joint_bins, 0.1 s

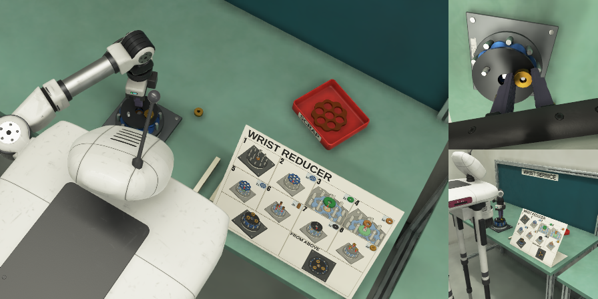R joints -97 96 77 121 78 98 44, 568 236 103, 0 0 -100, 94 35 0, 24. Torso joints 595. Base. Camera -302 -385 1791, 44 18 -88, 50 -86 7

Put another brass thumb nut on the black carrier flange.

128 126 127 128 130 130 170 0 128 128 128 128
